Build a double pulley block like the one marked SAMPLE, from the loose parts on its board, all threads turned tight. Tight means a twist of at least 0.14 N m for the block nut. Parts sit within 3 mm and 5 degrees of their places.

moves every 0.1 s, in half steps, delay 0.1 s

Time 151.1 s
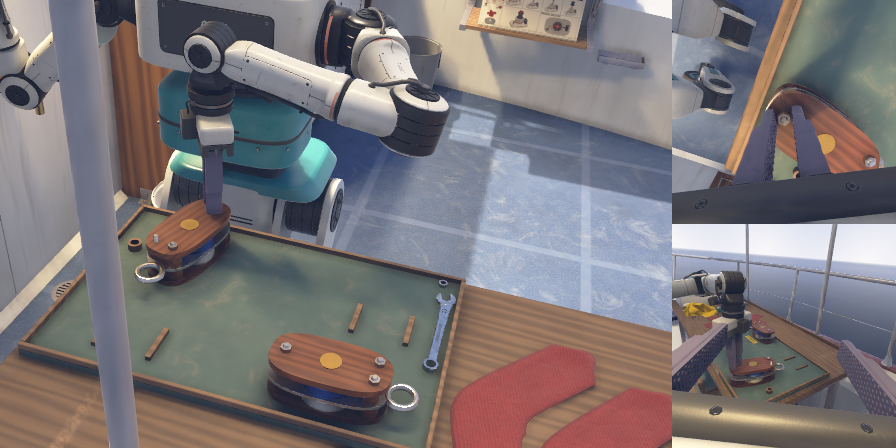C536 R387612542561507421421508440128e356681608 L464676501500600500528500404019e536622482

L500500500500416500500
L500500500500398500500
L500500500500396500500e503484501
L500500500500396500500
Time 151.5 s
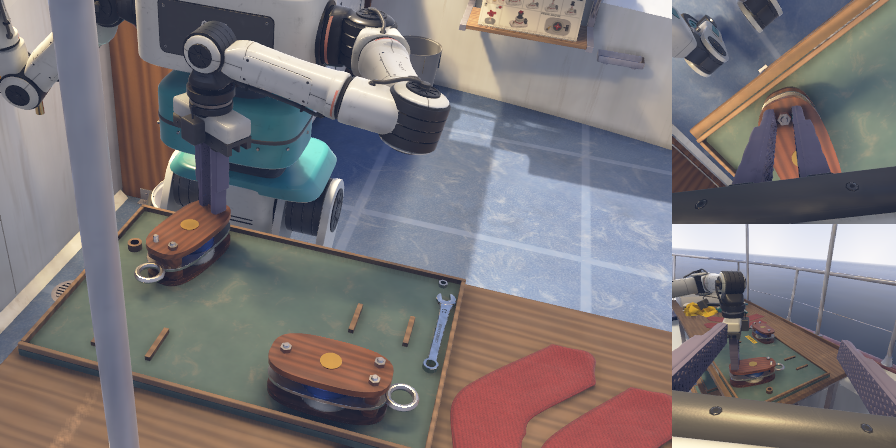C536 R387612542561507421421508440128e357681608 L464677501500600500584500446019e536620482

L500498500500394500500
L502500499500394500500
L500500500500396500500
L500500500500396500500
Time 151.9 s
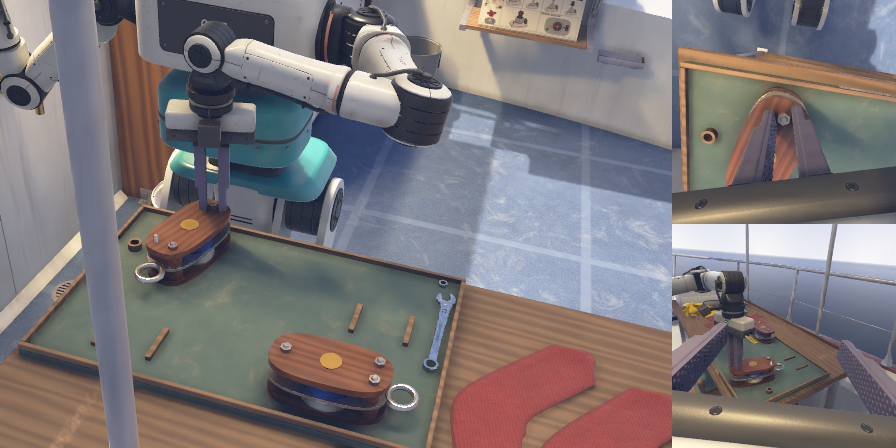C536 R387612542561507421421508440128e357681608 L464676501500600500597500523019e536618482

L500498500500396500500e503480503
L500500500500396500500
L500500500498394501500
L500500500498394501500
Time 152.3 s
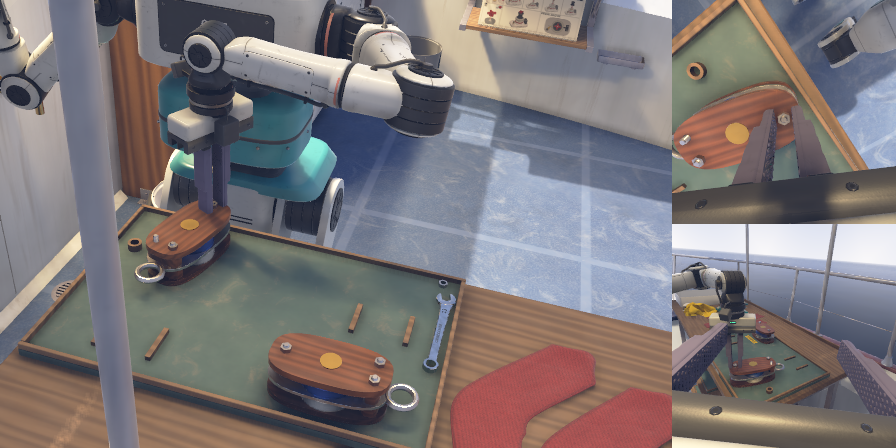C536 R387612542561507421421508440128e357681608 L464676501500600500551500586019e537614483

L500498500500396500500
L500500500501396502500
L500500500501396502500
L500500500500396500500e502480504
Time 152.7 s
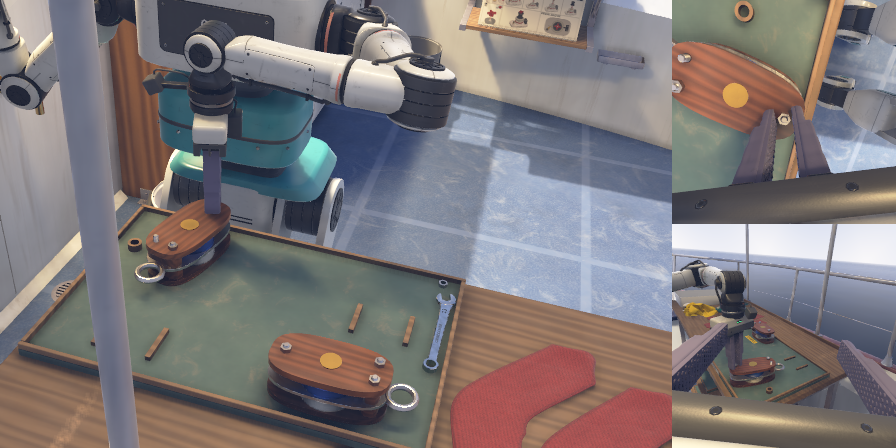C536 R387612542561507421421508440128e357681608 L464676501500600500473500596019e538612483

L500500500500396500500
L498500501500396500500
L500500500500394500500
L500500500500394500500
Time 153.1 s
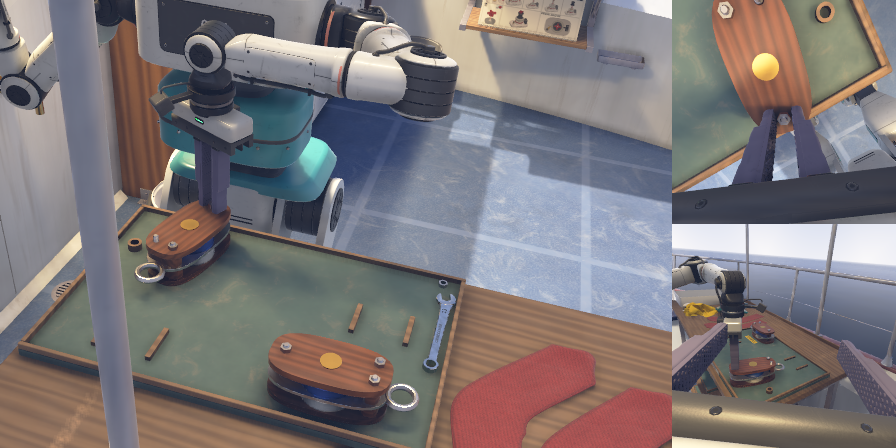C536 R387612542561507421421508440128e357681608 L464676501500600500412500547019e538609484

L500500500500396500500
L500500500500396500500e502478506
L500500500500396500500
L500500500500396500500
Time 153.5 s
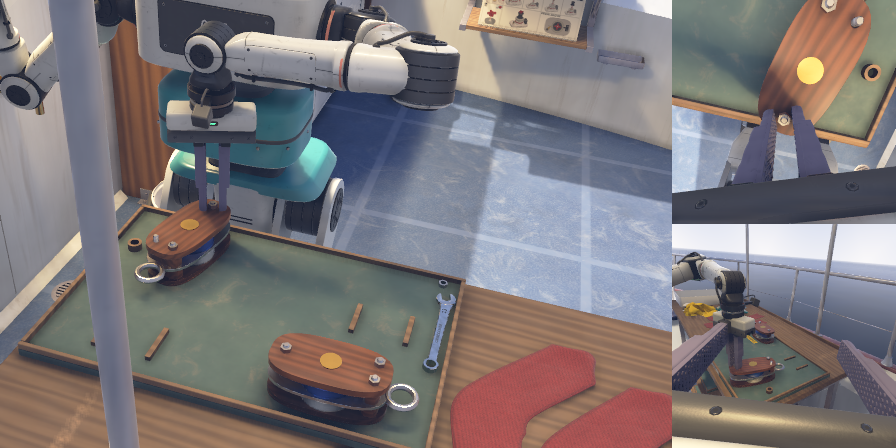C536 R387612542561507421421508440128e357681608 L464676501500600500405500469019e538605485

L500500500500402500500
L500500500500440500500
L500500500500480500500
L500500500
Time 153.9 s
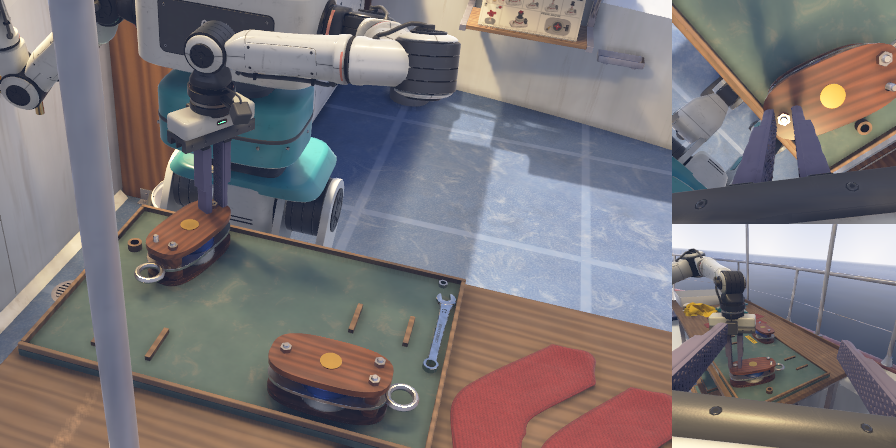C536 R387612542561507421421508440128e357681608 L464676501500600500429500429019e538603486

L500500500500500500488
hold
hold
hold
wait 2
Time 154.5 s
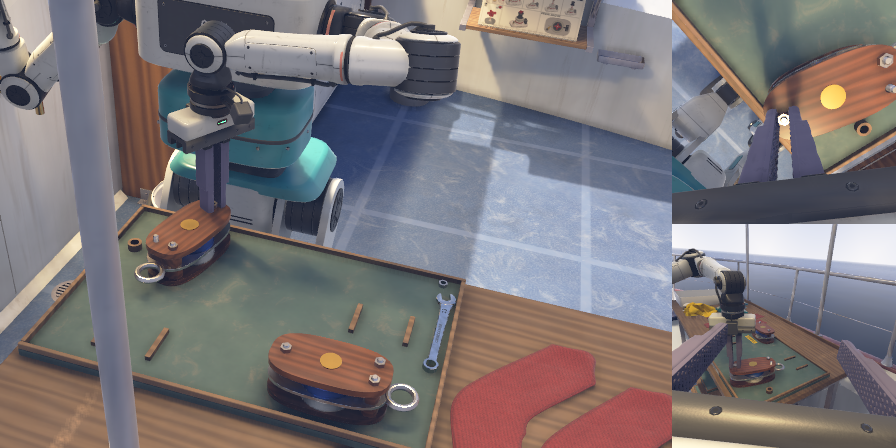C536 R387612542561507421421508440128e357681608 L464676501500600500429500429012e538603486

L500500500500508500500
L500500500500544500500
L500500500500584500500
L500500500500602500500
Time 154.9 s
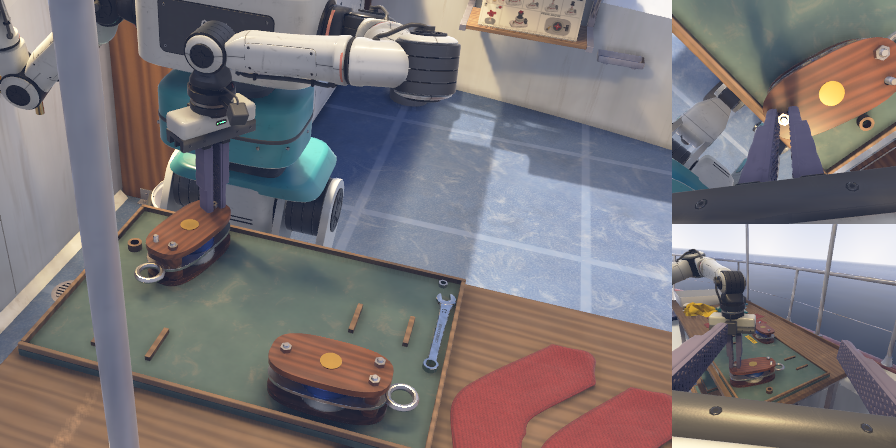C536 R387612542561507421421508440128e357681608 L464676501500600500415500448012e538605485

L500500500500604500500
L500500500500604500500e501510497
L500500500500604500500
L500500500500604500500
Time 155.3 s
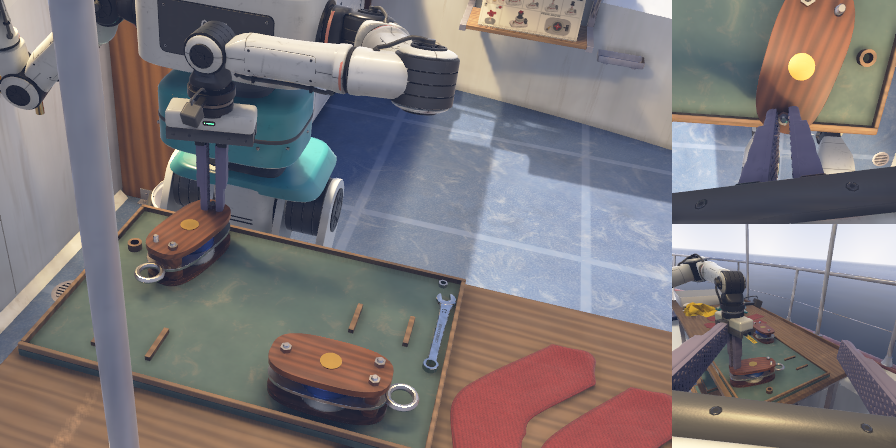C536 R387612542561507421421508440128e357681608 L464676501500600500403500525012e538608484

L500500500500606500500
L500500500500606500500
L500500500500604500500
L500500500500604500500e499508498
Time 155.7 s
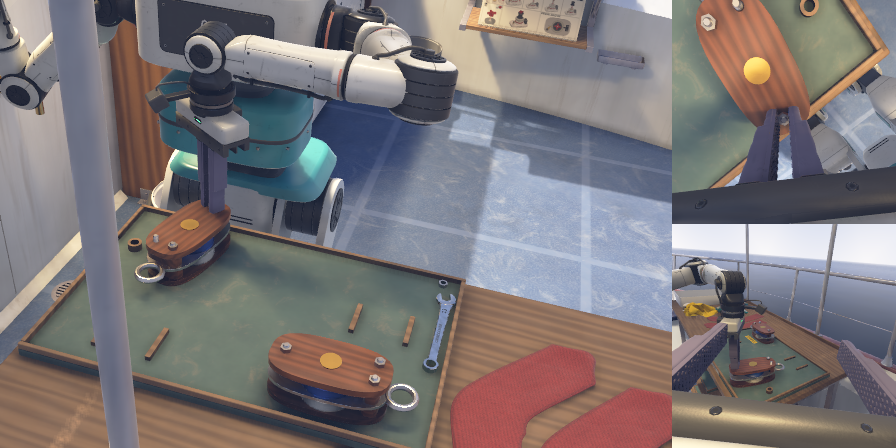C536 R387612542561507421421508440128e357681608 L464676501500600500451500587012e537612483

L500500500500604500500
L500500500500604500500
L500500500500606500500
L500500500500606500500
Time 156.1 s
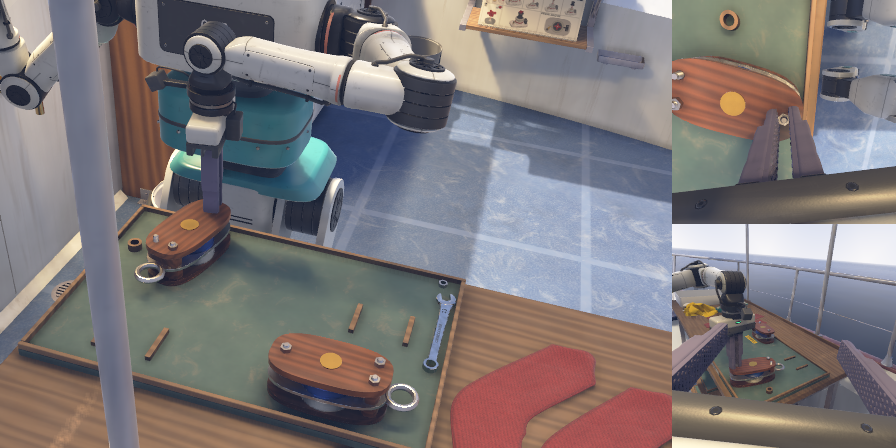C536 R387612542561507421421508440128e357681608 L464676501500600500529500596012e537615483

L500500500500604500500
L500500500500604500500
L500500500500604500500e502504499
L500500500500604500500
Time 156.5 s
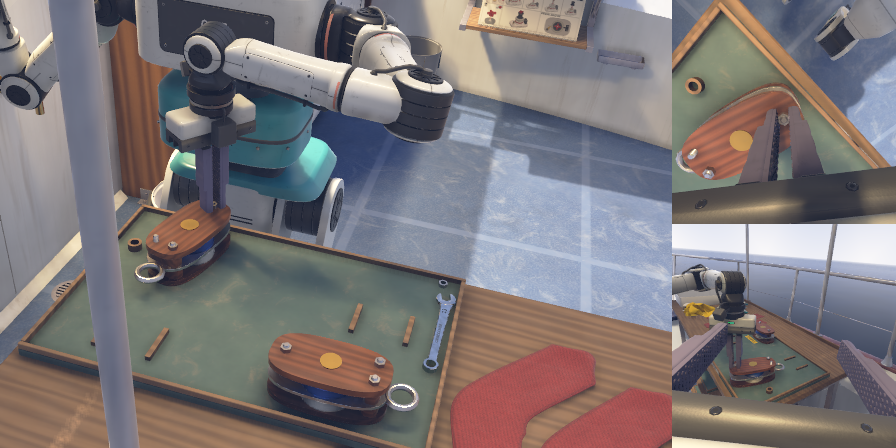C536 R387612542561507421421508440128e357681608 L464677501500600500589500545012e537617482

L500500500500606500500
L500500500500606500500
L500500500500604500500
L500500500500604500500
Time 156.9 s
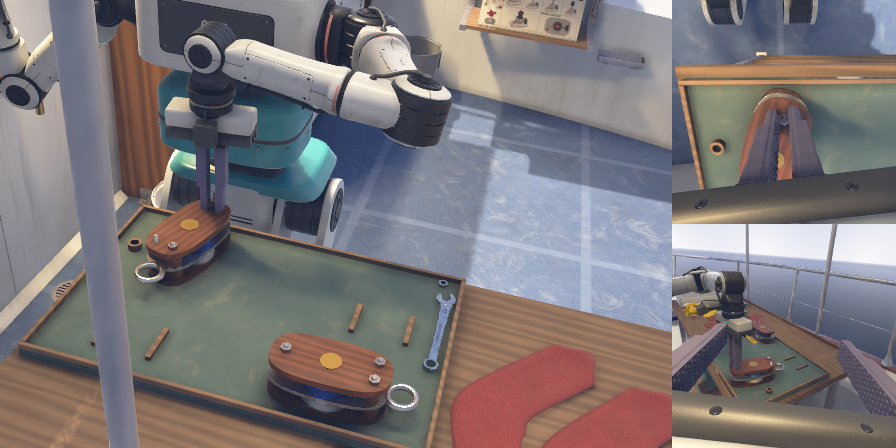C536 R387612542561507421421508440128e356681608 L464677501500600500594500467012e536620482

L500500500500604500500
L500500500500604500500e500502500
L500500500500598500500
L500500500500560500500
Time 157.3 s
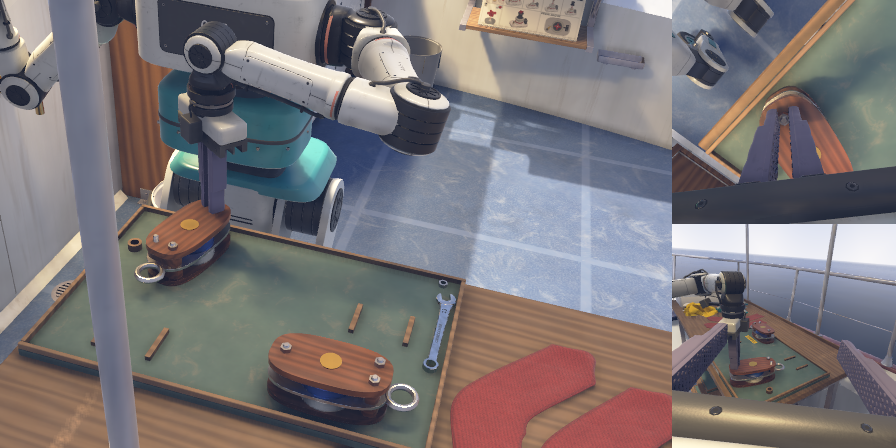C536 R387612542561507421421508440128e356681608 L464677501500600500543500410012e536621482

L500500500500520500500
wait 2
L500500500500500500510
L500500500500500500507
hold
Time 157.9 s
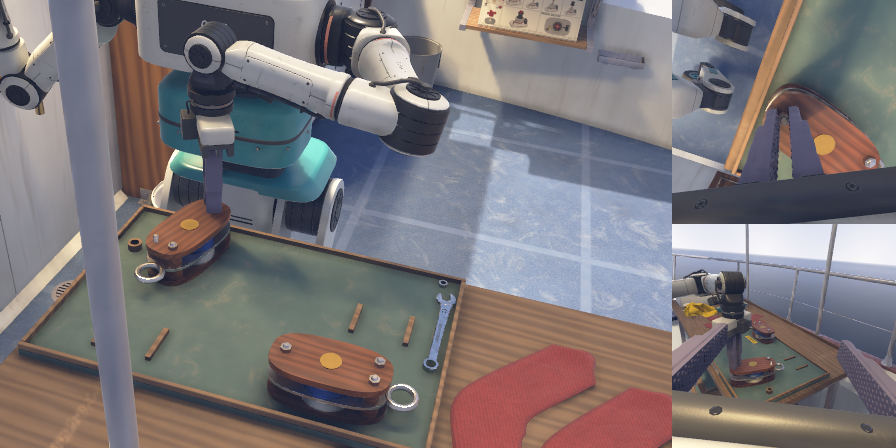C536 R387612542561507421421508440128e356681608 L464677501500600500526500403012e536622482

hold
hold
hold
L500500500500476500500
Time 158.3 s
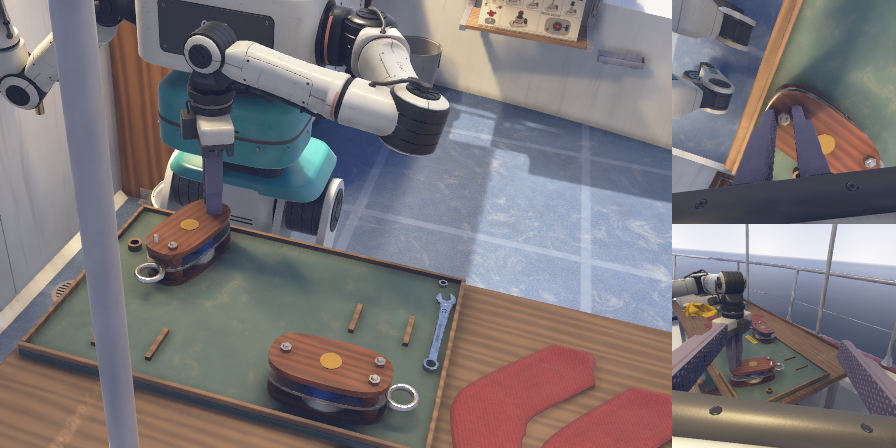C536 R387612542561507421421508440128e356681608 L464677501500600500526500403019e536622482

L500500500500434500500
L500498500500404500500
L500498500500396500500
L500500500500396500500
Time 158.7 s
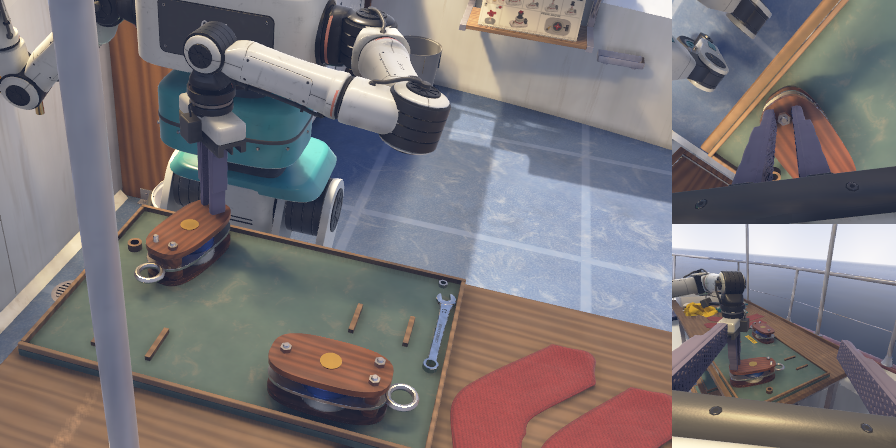C536 R387612542561507421421508440128e356681608 L464676501500600500572500430019e536620482

L500500500500396500500
L500498500500394500500e501484502
L500498500500394500500
L500500500500396500500
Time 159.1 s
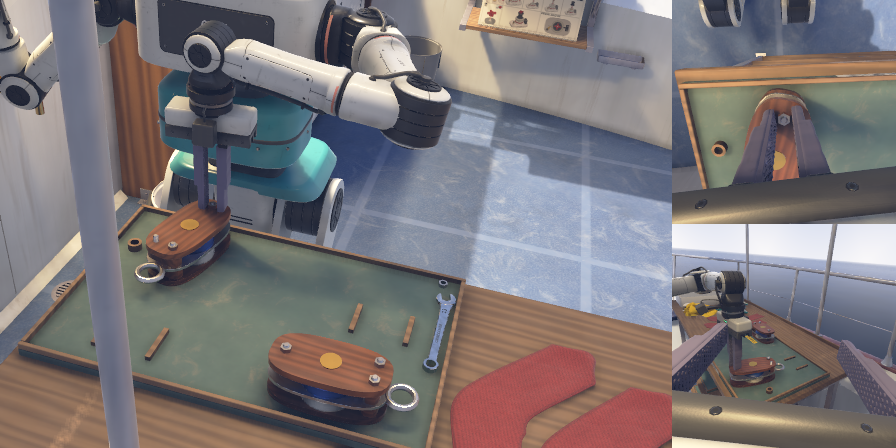C536 R387612542561507421421508440128e356681608 L464676501500600500600500504019e536618482

L500500500501396502500
L500500500498396501500
L500500500500396500500e499484503
L500498500500394500500
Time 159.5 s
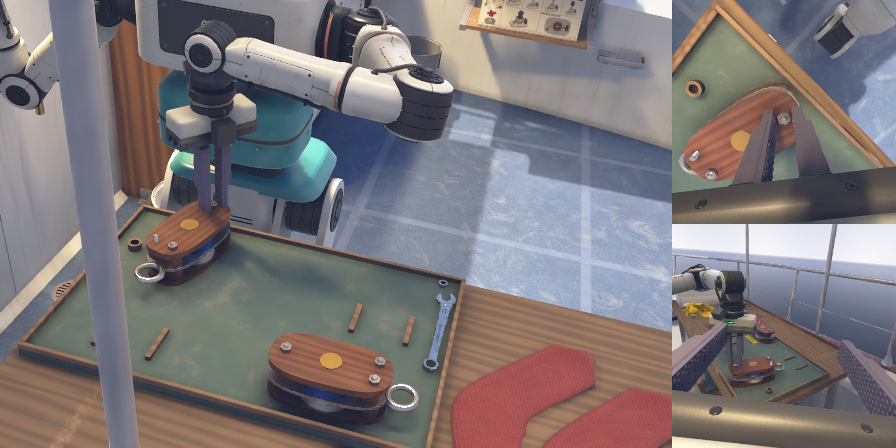C536 R387612542561507421421508440128e357681608 L464676501500600500567500574019e537615483

L500498500500394500500
L500500500500396500500
L500500500498396501500e503482503
L500500500498396501500
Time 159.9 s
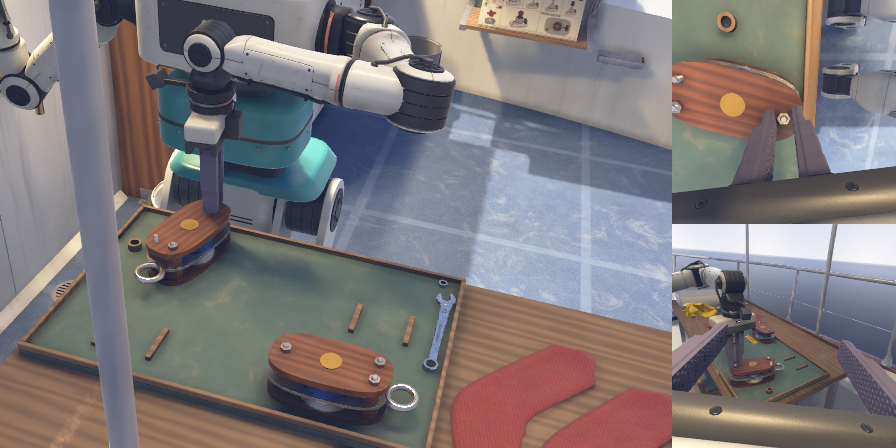C536 R387612542561507421421508440128e357681608 L464676501500600500493500600019e537612483

L500500500500396500500
L500500500501394502500
L500500500501394502500
L500500500500396500500e500480504
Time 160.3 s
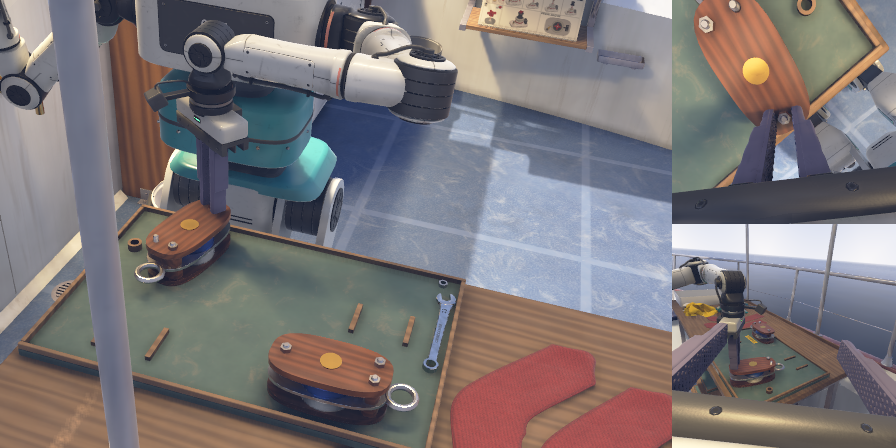C536 R387612542561507421421508440128e357681608 L464676501500600500423500563019e538609484

L500500500499396498500
L498498501500396500500
L500500500500396500500
L500500500500396500500
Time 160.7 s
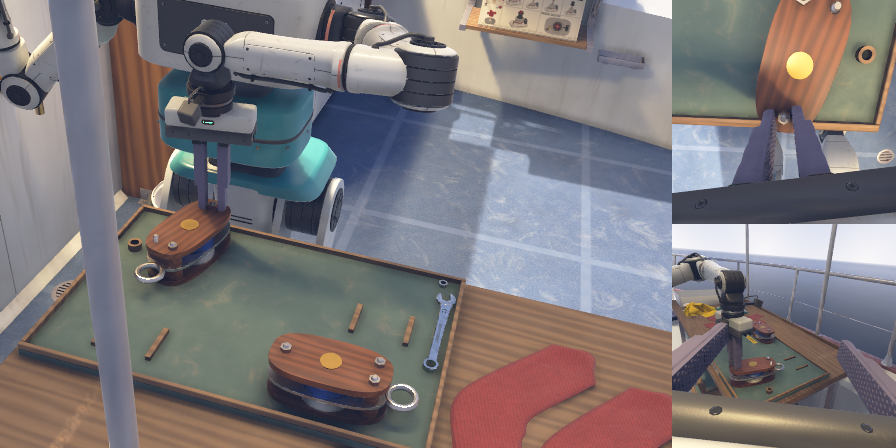C536 R387612542561507421421508440128e357681608 L464676501500600500401500489019e538605485

L500500500500396500500e501478506
L500500500500418500500
L500500500500462500500
L500500500500492500500
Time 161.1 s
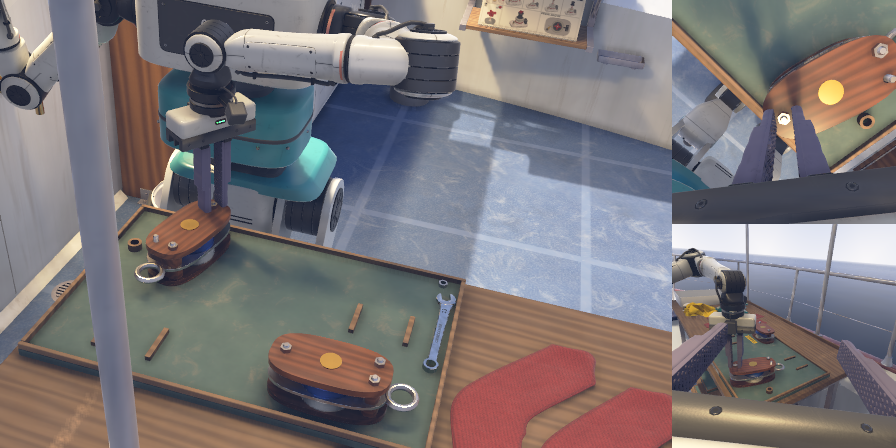C536 R387612542561507421421508440128e357681608 L464676501500600500429500430019e538602486

hold
L500500500500500500488
hold
hold
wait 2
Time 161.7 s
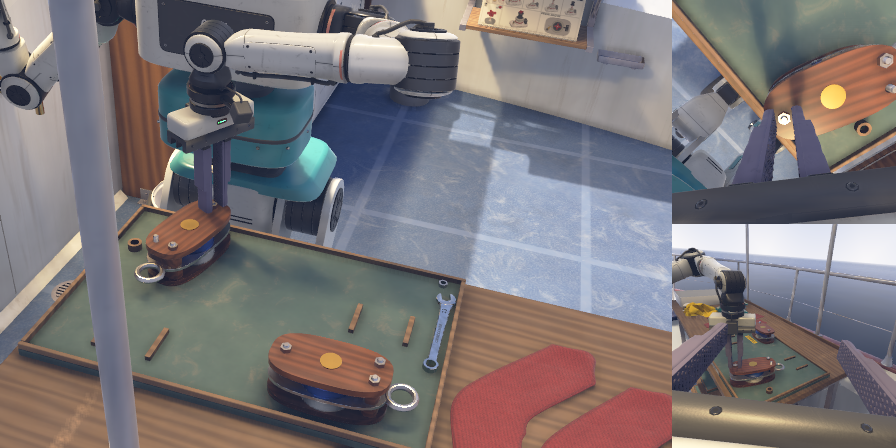C536 R387612542561507421421508440128e357681608 L464676501500600500429500429012e538602486

hold
L500500500500524500500
L500500500500568500500
L500500500500598500500
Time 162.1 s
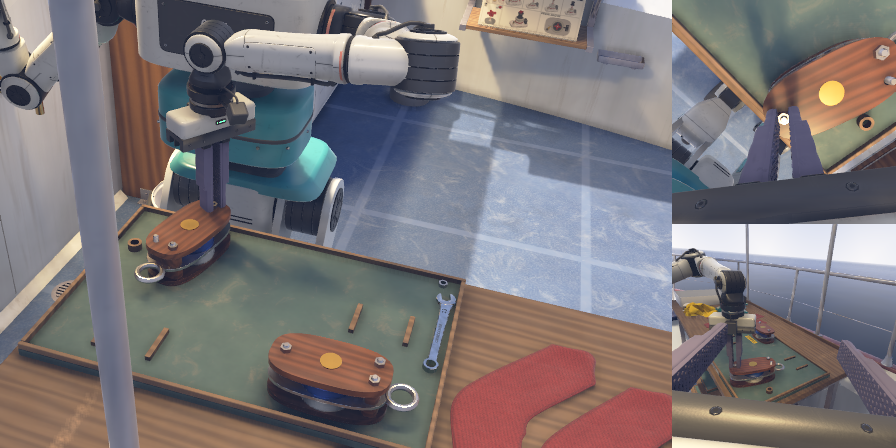C536 R387612542561507421421508440128e357681608 L464676501500600500414500448012e538604485

L500500500500606500500
L500500500500606500500
L500500500500606500500
L500500500500608500500e499510498
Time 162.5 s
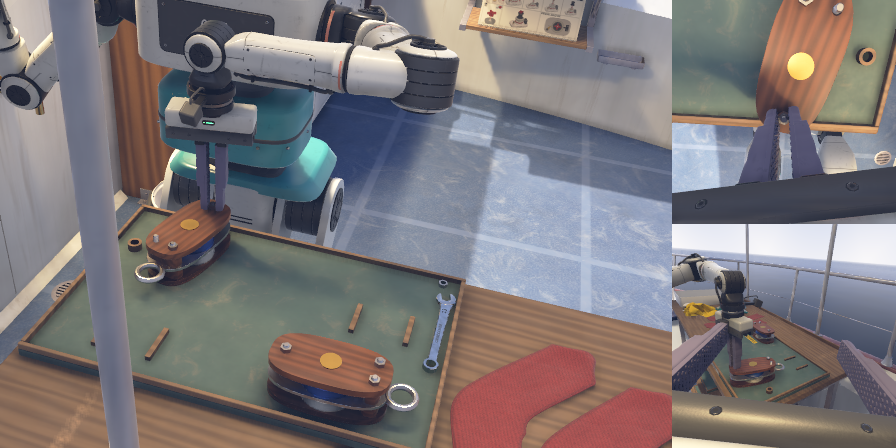C536 R387612542561507421421508440128e357681608 L464676501500600500404500527012e538608484

L500500500500608500500
L500500500500606500500
L500500500500606500500
L500500500500608500500
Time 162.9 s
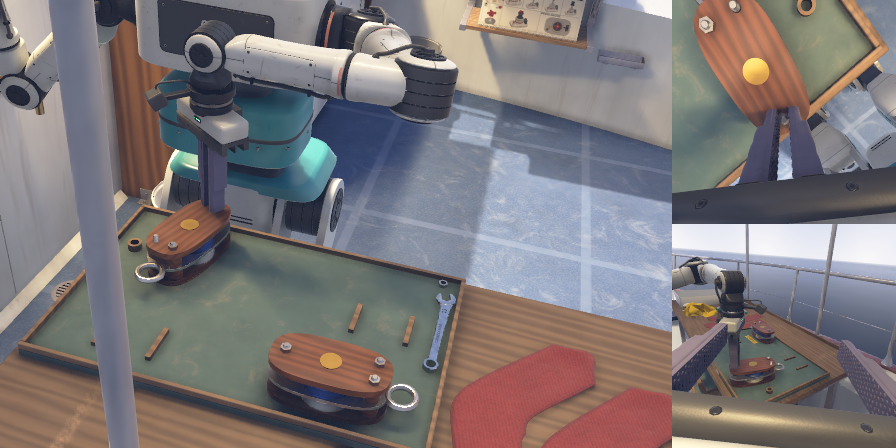C536 R387612542561507421421508440128e356681608 L464676501500600500454500589012e537611483

L500500500500608500500
L500500500500606500500
L500500500500606500500e497506499
L500500500500608500500
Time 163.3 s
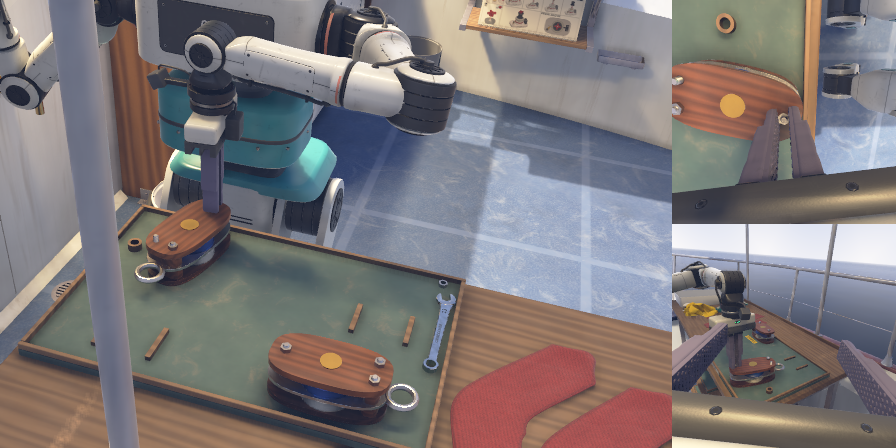C536 R387612542561507421421508440128e357681608 L464676501500600500534500594012e537614483

L500500500500608500500
L500500500500606500500
L500500500500606500500
L500500500500608500500
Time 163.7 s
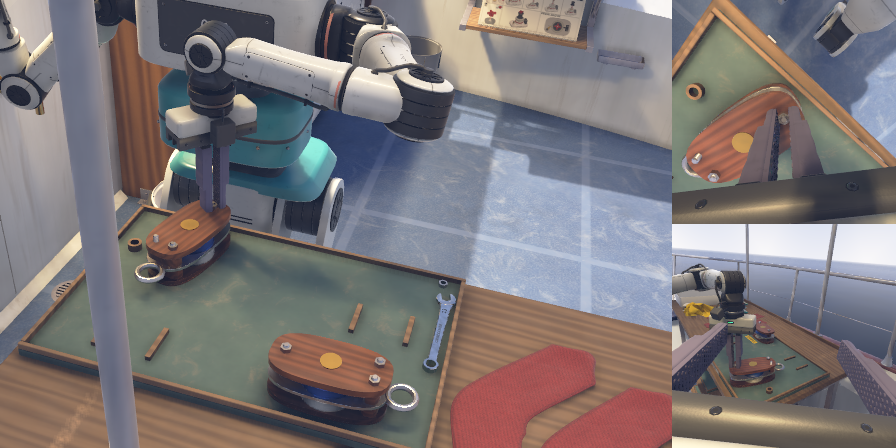C536 R387612542561507421421508440128e357681608 L464676501500600500592500539012e537617482

L500502500500608500500
L500502500500606500500e496508500
L500504500500606500500
L500504500500606500500
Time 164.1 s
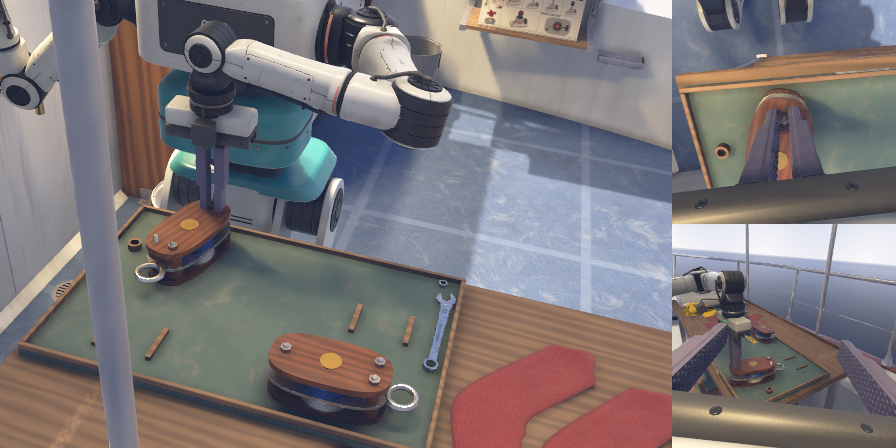C536 R387612542561507421421508440128e357681608 L464676501500600500591500459012e536620482

L500506500500608500500
L500508500500590500500
L500508500500558500500
L500510500500536500500
